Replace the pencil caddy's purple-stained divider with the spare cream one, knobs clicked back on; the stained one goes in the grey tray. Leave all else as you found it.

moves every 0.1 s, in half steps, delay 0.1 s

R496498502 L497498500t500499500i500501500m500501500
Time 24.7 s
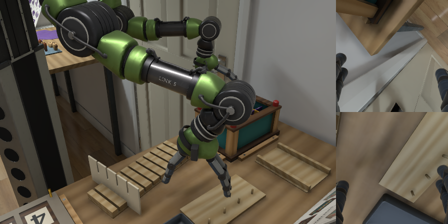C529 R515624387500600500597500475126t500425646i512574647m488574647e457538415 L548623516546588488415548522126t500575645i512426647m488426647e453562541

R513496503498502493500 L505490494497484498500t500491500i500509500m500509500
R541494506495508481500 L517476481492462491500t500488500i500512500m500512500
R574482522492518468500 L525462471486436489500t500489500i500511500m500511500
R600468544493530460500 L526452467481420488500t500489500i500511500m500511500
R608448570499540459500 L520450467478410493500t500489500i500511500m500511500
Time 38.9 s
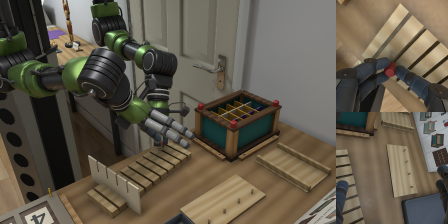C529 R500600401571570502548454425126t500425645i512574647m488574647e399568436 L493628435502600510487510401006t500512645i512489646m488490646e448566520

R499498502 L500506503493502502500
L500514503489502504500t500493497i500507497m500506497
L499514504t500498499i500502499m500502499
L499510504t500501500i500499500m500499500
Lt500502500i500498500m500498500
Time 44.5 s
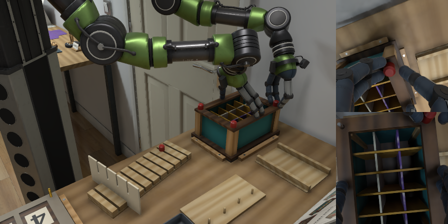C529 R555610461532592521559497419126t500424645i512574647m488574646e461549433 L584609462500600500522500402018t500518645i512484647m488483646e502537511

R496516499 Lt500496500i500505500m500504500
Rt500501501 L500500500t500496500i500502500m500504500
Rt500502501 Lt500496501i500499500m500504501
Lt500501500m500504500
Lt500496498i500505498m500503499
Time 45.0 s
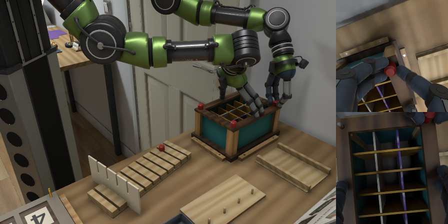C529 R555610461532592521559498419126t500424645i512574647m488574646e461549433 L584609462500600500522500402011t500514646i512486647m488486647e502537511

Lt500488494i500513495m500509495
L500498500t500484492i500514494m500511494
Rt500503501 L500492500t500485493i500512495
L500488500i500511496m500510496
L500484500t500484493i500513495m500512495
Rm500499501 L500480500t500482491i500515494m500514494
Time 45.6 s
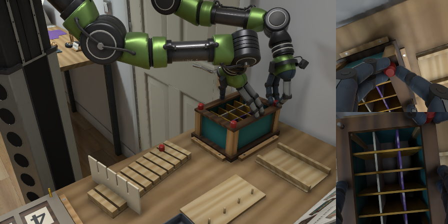C529 R555610461532592521559498419126t500424645i512574647m488574646e461549433 L584609462500600500522500402006t500512644i512488646m488488645e502537511

Rt500504502 L496486502t500482491i500516493m500515494
L497488500i500517493m500515493
L497488500m500516493
Rm500498501 L500490500t500482491
hold
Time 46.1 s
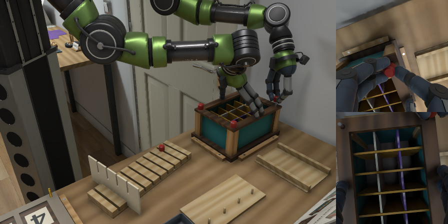C529 R555610461532592521559498419126t500424645i512574647m488575647e461549433 L584606462500600500522500402005t500511643i512489646m488489645e501538511

hold
Rt500504502
hold
Rm500498501
R496512499t500505502 Lt500484493m500514494
R496486499t500505501 Lt500487494i500514494m500512495
R494458495m500497501 Lt500488495i500513494m500511495
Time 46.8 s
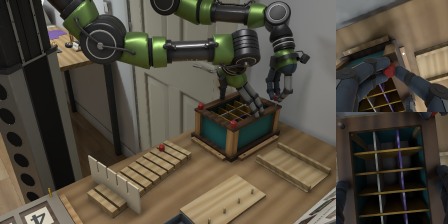C529 R555610461532593521559498419126t500425646i512574647m488575647e461549433 L584605462500600500522500402005t500511643i512489646m488489645e501538511

R479434471496500495500 Lt500489496i500512495m500510496
R460426441496500489500t500498500m500499500 L493494500t500490496i500511495m500509496
R432452405492500484500t500496499m500501499 L481476495501502498500t500491497i500510496m500509497
R418478381490500480500m500502499 L463458486501504498500m500508497
R409500366489500479500 L424462467502508497500i500509496
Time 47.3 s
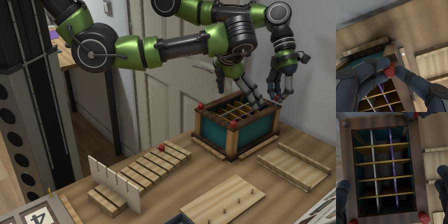C529 R548599450537591518559492420126t500426646i512574647m488572647e449557429 L584604461500600500521500402006t500512644i512489646m488489645e499540512

R408510361487500477500 L385480452505514496500m500507497
R408514361487500477500 L357498440507518498500t500491496
R408514361487500477500 L346504434508518499500
R409512362487500477500 L342506434508518499500i500508497
R409512362487500477500 L342506434508518499500
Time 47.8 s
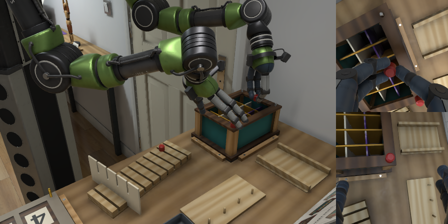C529 R530601421552585511556476421126t500425646i512574647m488573647e427565425 L559601451502600504511504401006t500512644i512489646m488489645e480553510

R411512363487500477500 L343506435507520498500
R412516369487500477500 L343506435506520499500
R427526391489502481500 L345508436506520499500
R447534421491502485500 L345510436507518500500
R469528456 L346520437508518499500
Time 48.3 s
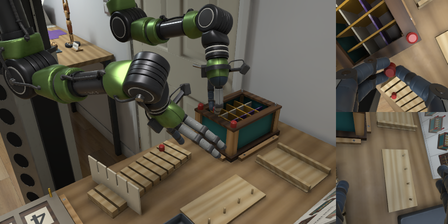C529 R513605395565576505551461423126t500425646i512574647m488574647e414567426 L527602436505599509497509400006t500512644i512489646m488489645e463560510

R486516482 L357538443508516499500
L392578457506512499500
L433616476502508501500
L469626491
L488612499
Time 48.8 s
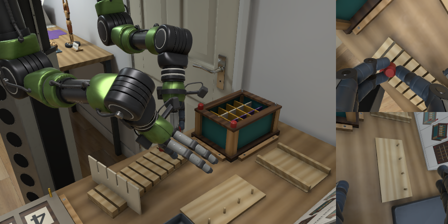C529 R511608390567575503550459424126t500425646i512574647m488573647e413567426 L504613427507599513488514402006t500512644i512489646m488489645e455562509

L496572502
L498536503498500499500
hold
hold
hold
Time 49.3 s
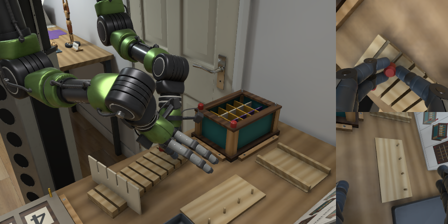C529 R511608390566575503550459424126t500425646i512574647m488573647e413567426 L502628426507599513487513402006t500512644i512489646m488489645e455562509

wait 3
L500498503
hold
hold
R499498504 L500506503493500502500
L502512504488500503500t500494498i500507498m500505498
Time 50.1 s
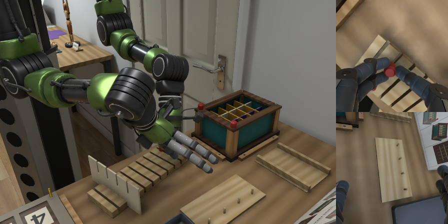C529 R511608390566575503550459424126t500425646i512574647m488573647e413567426 L503628426507599512487513402006t500512644i512489646m488489645e455562510

L501514506t500498499i500502499m500502499
L501510506t500501500i500499500m500499500
Lt500502500i500498500m500498500
Lt500503500i500497500m500497500
Lt500504500i500496500m500496500
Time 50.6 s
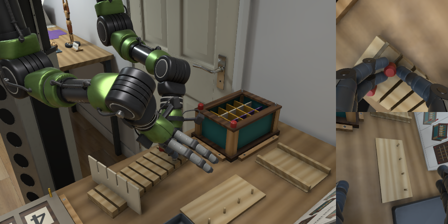C529 R511608391566575503550459424126t500425646i512574647m488573647e413567426 L503630427505600507487508401010t500514645i512486647m488487646e454563511

Lt500507501i500492500m500492501
Li500494500m500494501
hold
L498496503t500504500i500497500m500496500
L498474503t500505500
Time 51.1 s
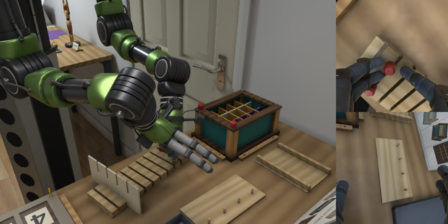C529 R511608391566575503550459424126t500425646i512574647m488573647e413567426 L503630427505600507487508401025t500521645i512479647m488480646e454563511

L499444502t500504500i500498500
L499402502t500501500
L504374505499498502500t500503500i500496500m500496500
L527368521498490506500t500511500i500488500m500488500
R498498506t500503500i500497500m500497500 L555380540496480512500t500519500i500480500m500480500
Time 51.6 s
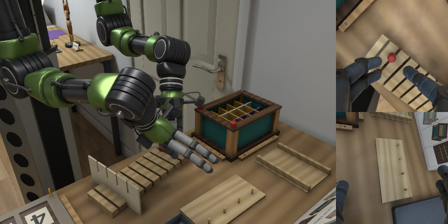C529 R511608391566575503550459424126t500425646i512574647m488573647e413567426 L504612427505600506489507401037t500528645i512474647m488474646e454563512

R503496525504512505500t500511500i500489500m500488500 L588412563495470519500t500525500i500474500m500474500
R510492553507526513500t500511500i500488500 L611444578493462525500t500527500i500472500m500472500
R519488590516542522500t500511499i500489499m500489499 L626468589492456527500t500527500i500472499m500476500
R524484617521556529500t500510499i500490499m500489499 L629478594492454527500t500524500i500476500m500476500
R526484634523564533500t500511500i500489500m500489500 L629478594492452527500t500515500
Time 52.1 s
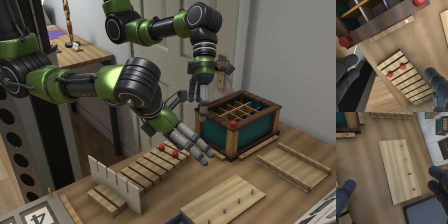C529 R513607399560580497540467415104t500438646i512560647m488560647e412568428 L523600440489599501511502401106t500563646i512438647m488440647e462561513

R527484639524568534500t500512500i500488500m500487500 L628480593492454527500t500508499i500492499
R527484639526568535500t500512500i500487500m500487500 L626488589490454525500m500496500
R528484638526568535500t500512500i500488500m500488500 L619498584492458524500
R528484638528568536500t500512500i500488500m500488500 L591524565494466518500t500501500i500499500m500499500
R528484638526568535500t500512500i500488500m500488500 L559544545496478512500
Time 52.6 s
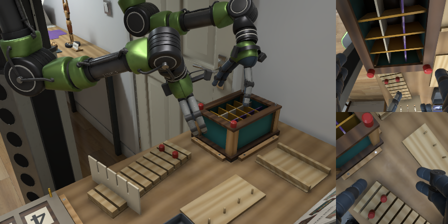C529 R519604430531595488495489401066t500457646i512541647m488540646e417567430 L551598459471595487544502410126t500575645i512426646m488425647e481555518

R528484638527570534500t500512500i500488500m500488500 L526544522
R526484634526568532500t500512500i500488500m500488500
R522484618525562530500t500512500i500488500m500488500 L499508502
R518488597520550526500t500502500i500498500m500499500
R511492564513532515500t500506498i500495499m500496499
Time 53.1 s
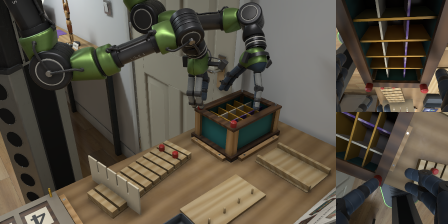C529 R524601456504600497452499412034t500474646i512525647m488524647e429565434 L554604462469594485548502412126t500575645i512426647m488426647e483554519

R504496534507516508500t500502500i500499500m500499500
R500498510503506502500t500506499i500496499m500495499
Rt500508498i500494499m500493499
Rt500500501i500500501m500501500
Rt500503500i500497500m500498500
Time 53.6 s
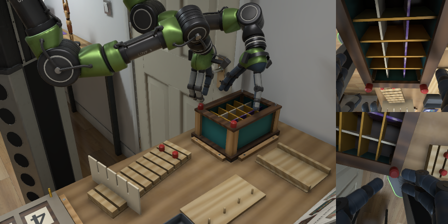C529 R525601461500600500446500416023t500480644i512521646m488520646e431564435 L554604462469594485548502412126t500575645i512426647m488426647e483554519

Rt500498502i500500501m500501501
Rt500502499i500498499m500498500
R497498498t500498500i500500501m500500501 L497498498
hold
Rt500498501i500501501
R496500499
hold
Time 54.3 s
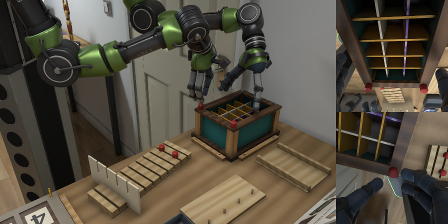C529 R525601460500600500446500416026t500478645i512521647m488521647e431564435 L554604462469594485548502412126t500575645i512426647m488426647e483554519

hold
hold
R499516502 L498512503
R500532500498502499500 L498524503
R499544502 L498532503
R498542499t500505500i500494500m500495500 L497530500
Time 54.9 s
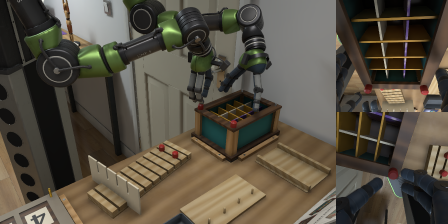C529 R525604460500600500446500416026t500478646i512521647m488521647e430564435 L554606462469594485548502412126t500575645i512426647m488426647e483554519

R497530500m500494500 L497528500
R497516500t500505500i500494500 L497526500
Rt500505500i500493500m500494500 L497518500
Rt500505500i500494500m500494500 Li500502501
R500500500t500505500i500493500m500494500 Li500503501
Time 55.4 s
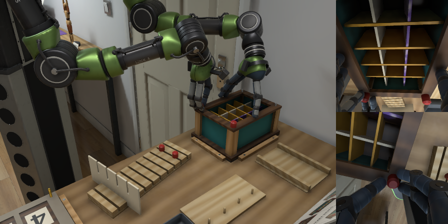C529 R525609460500600499445500416014t500483646i512515647m488515647e430564435 L554610462469594485548502413126t500575645i512424646m488426647e483553518

Rt500500499i500496499m500494499
Rt500505498i500495498m500496498 Li500504502
Rt500514494i500489495m500490496 Li500505502
Rt500522489i500483492m500485492
Rt500524488i500482491m500483492 Li500506502
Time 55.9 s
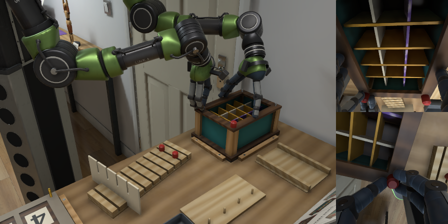C529 R525609460500600499445500416006t500486645i512510647m488510647e430564435 L554610462469594486549503413126t500575645i512424645m488426647e483553518

Rm500483492 Li500506503
Li500507503
R500494500 L495514504
R500490500
R500486500 Li500508503
R500482500
R500484500
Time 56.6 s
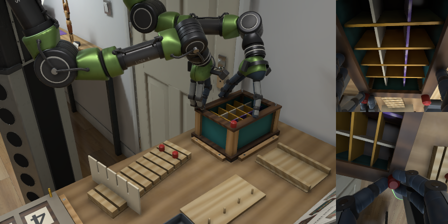C529 R525608460500600499445500416005t500488644i512510646m488510646e430564435 L554610462469594486548503413126t500575645i512424646m488426647e483553518

R500488500 Li500509504
R500488500 Lt500499501
R499490502 Li500510504
R499492502
hold
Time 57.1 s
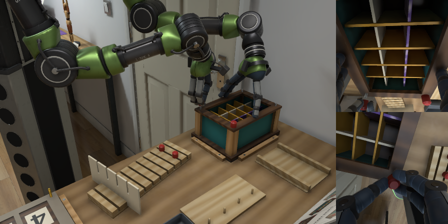C529 R525606460500600499445500416004t500488644i512510646m488510646e430564435 L554610462469594486548503413126t500576646i512424646m488426647e483553518

Lt500498500i500510503
Li500511503
Rt500520490i500482491m500482491
hold
Li500512504
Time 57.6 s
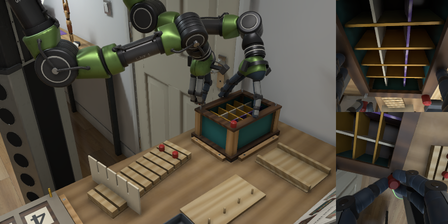C529 R525605460500600499445500416004t500488644i512510646m488510646e430564435 L554610462469594486548503413126t500576645i512424646m488426647e484553518

hold
R502500501 Li500513505
hold
Lt500497502
Li500514505
hold
Li500514505
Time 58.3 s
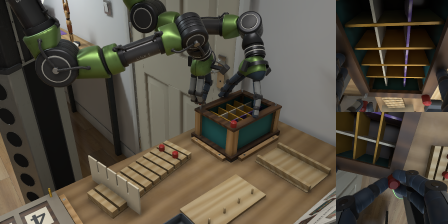C529 R525605461500600499445500416004t500488644i512510646m488510646e431564435 L554610462469594486548503413126t500576645i512425646m488426647e484553518

hold
R494490495t500517492i500484493m500485493 Li500515505
R484472488t500515494i500486494m500487494 Lt500496501
R460474467499500502500t500514495i500487495m500488495
R428494437498500503500t500512495i500488495
R398520409495500504500t500512495i500489495m500489495 Li500516505
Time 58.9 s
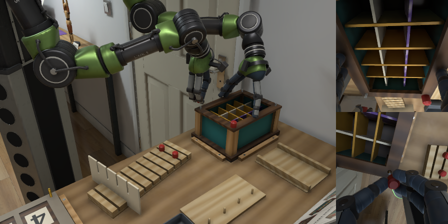C529 R523602459500600499445500416005t500487645i512510647m488510646e429565435 L554610462469594486548503413126t500576645i512425646m488426647e484553518

R383536397495500504500
R378540393494500505500t500511496m500490496 Lt500496502
R378542393494500505500i500490496 Li500517505
R378542393494500505500
R378542393494500505500m500491496 Lt500495502
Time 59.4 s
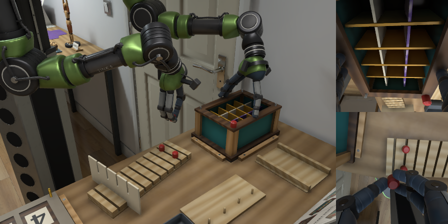C529 R497609436498600496445495416006t500487645i512510647m488510646e402568432 L554610462469594486548503413126t500576645i512425646m488426647e484553518

R384548398494500505500 Li500517505
R392558407494500505500 Li500518505
R418572429t500511496 Li500518506
R451582459495500504500
R481572483
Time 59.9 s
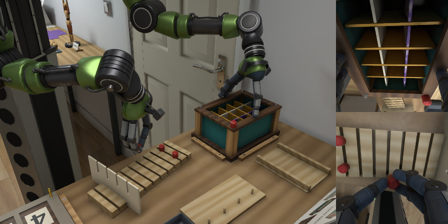C529 R477619418496600493445492417006t500487645i512510647m488510646e389567438 L554610462469594486548503413126t500576645i512425646m488426647e484553518

R495546496 Lt500494503i500519506
hold
hold
Li500520506
hold
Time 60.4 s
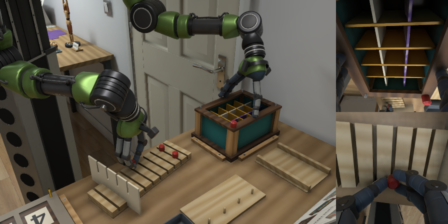C529 R474628415495599491445490417006t500487645i512510647m488510646e388566439 L554610462469594486548503413126t500576646i512425646m488426647e484553518

R500502500501500498500 Lt500494502
R500508497505500496500 Li500521506
R501514496509500492500t500508497i500493497m500493497
R500512497t500503499i500498499m500498499
R498508499t500499500i500501500m500501500
Rt500498500i500502500m500502500 Li500522506
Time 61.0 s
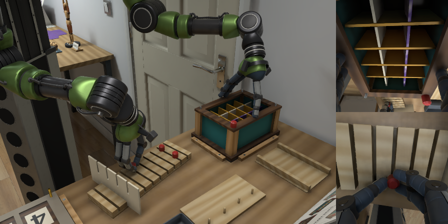C529 R474630415498600495445495417007t500486645i512511647m488511646e388566440 L554610462469594486548503413126t500576645i512425646m488426647e484553518

R500502500501500498500t500497500i500503500m500503500
Rt500496500i500504500m500504500
Rt500491500i500510500m500510500
Rt500494500i500508500m500508500 Lt500494502
Rt500497500m500505500 Li500521505
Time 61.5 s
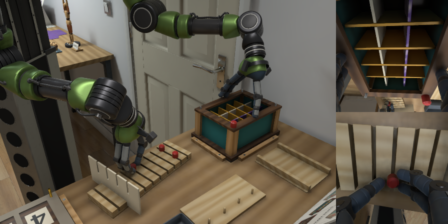C529 R474631415499600496445496417024t500478645i512519647m488519647e388566440 L555610462469594486548503413126t500575645i512426647m488426647e484553518

hold
R499494502
R500466503 Lt500493503
R509438505
R550424513 Li500521506
R597426524502500501500
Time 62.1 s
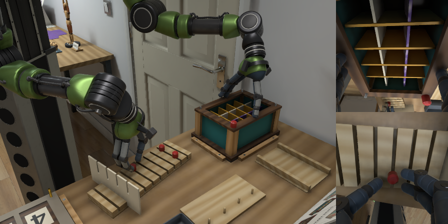C529 R475625415499600496445496416026t500478645i512521647m488521647e389566439 L554610462469594486548503413126t500576645i512426646m488426647e484553518

R634436535503500500500
R651442540
R657444542504500498500
R657444542
R657444542504498498500
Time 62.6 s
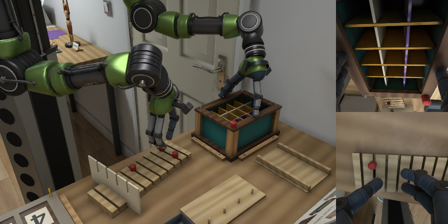C529 R500613421499600497445497416026t500478645i512521647m488521647e408568431 L555610462469594486548503413126t500575645i512426646m488426647e484553518

R657444542
R657444542504500498500
R651448540
R627468535502500497500 Lt500493503
R596490526
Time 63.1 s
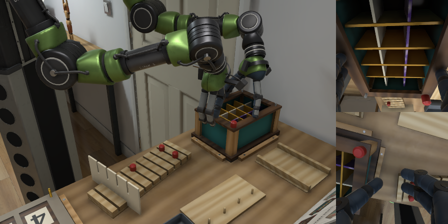C529 R535601431499600499445499416026t500478645i512521647m488521647e444559427 L555610462469594486548503413126t500575645i512426646m488426647e484553518

R556504516
hold
Li500521507
hold
hold
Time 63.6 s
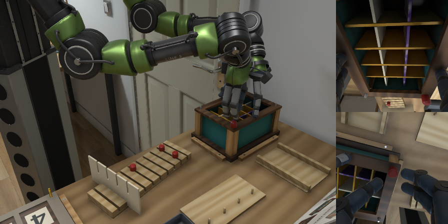C529 R545601433500600499446500416026t500478645i512521647m488521647e450556427 L555610462469594486548503413126t500575646i512426647m488426647e483553518

R500518500 Lt500493502i500521506
R502536501
R500548503
R500546503t500504500i500495500m500496500 Li500521505
R499534502t500505500i500494500m500495500
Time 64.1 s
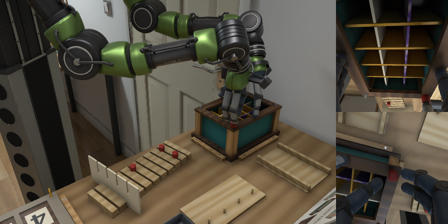C529 R545606433500600500446500416026t500478645i512521647m488521647e450556428 L555610462469594486548503413126t500575645i512426647m488426647e484553518

Rt500505500i500494500m500495500
Rt500505500i500494500m500495500
Rt500505500i500494500m500495500 Lt500493503
Rt500505500i500494500m500495500
Rt500505500i500494500m500495500 Li500521505
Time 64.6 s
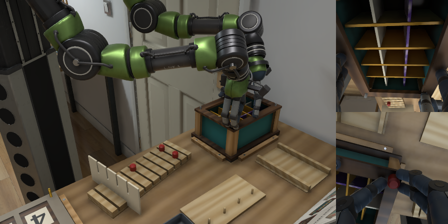C529 R545609433500600500446500416012t500485646i512514647m488514647e450556428 L555610462469594486548503413126t500575645i512426647m488426647e484553518

Rt500504498i500496498m500497499
Rt500513494i500489495m500491496
Rt500520489i500483492m500484493
Rt500522488i500482491m500483492
Rm500483492
R500494500
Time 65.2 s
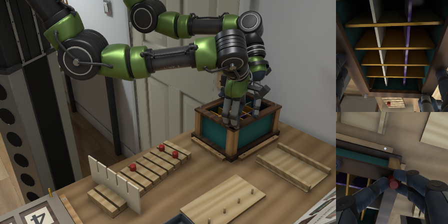C529 R545610433500600499446500416005t500488644i512510646m488511646e450556428 L555610462469594486548503413126t500575645i512426646m488426647e484553518

R500490500i500483492
R500486500
R500482500 Li500521506
R499484502
R499488502502500501500
R499488502 Lt500492504
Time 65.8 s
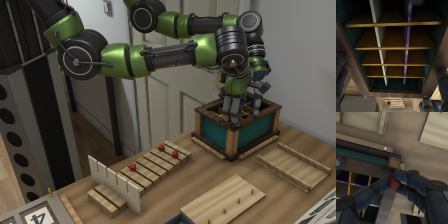C529 R545607433501600500446500416004t500489644i512510646m488511646e450556428 L555610462469594486548503413126t500575645i512426646m488426647e484553518

R500490500
hold
Lt500492503
hold
Lt500492502
hold
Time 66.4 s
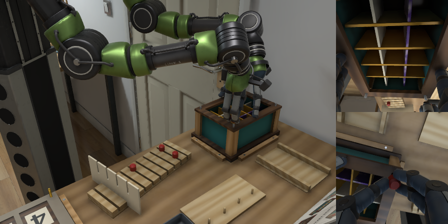C529 R545605433500600500446500416004t500489644i512510646m488511646e450556427 L555610462469594486548503413126t500575646i512426646m488426647e483553518

R497498500t500517492i500484493m500484493 L495514504
R488482496t500515494i500486494m500486494 L495502504
R470470490497500500500t500513495i500487495m500488495 L495486504
R431482472496500502500t500512495i500488495 L495472504i500520506
R391506454495500504500t500512495i500489495m500489495 L493460502498500499500t500495500i500510502m500504500
